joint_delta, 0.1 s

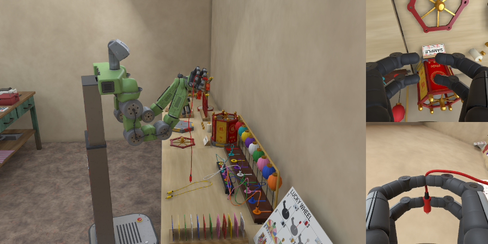R joints -6 2 76 78 51 88 -23, 417 -400 664, 1 -94 35, -38 -32 -87, 0, tips 18 -7 131, 18 5 130, -18 10 128, -18 -11 128. L joints 6 -1 69 67 105 164 -11, 562 246 233, 29 4 -96, 33 94 14, 21, tips 19 18 131, 18 -18 131, -18 -19 131, -18 19 131. Torso joints 654. Base. Camera -169 -1919 1019, 29 89 -34, 95 -31 0

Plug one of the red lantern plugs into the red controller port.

R421524485485411542480500t500523479i500467466m500469474r500531474 L501500500500501500500500t500500500i500500500m500500500r500500500 B500500500
